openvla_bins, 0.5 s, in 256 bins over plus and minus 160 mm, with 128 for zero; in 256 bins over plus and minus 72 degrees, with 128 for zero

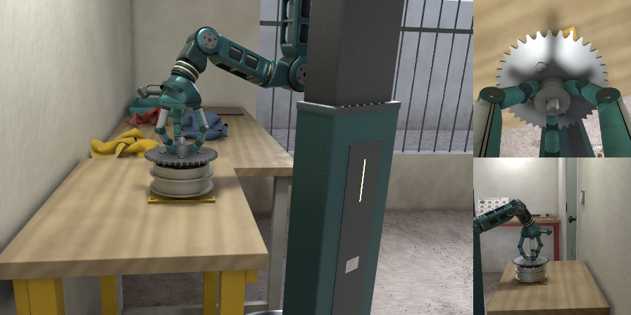R -131 -28 947, -2 96 27, 68 -19 71, 40, tips 0 -28 152, 24 14 152, -25 14 152. Base. Camera 346, 3 -96 -27

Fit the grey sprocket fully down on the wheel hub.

128 128 128 128 128 128 95 128 114 130 144 136 132 113 136 132 128 128 128
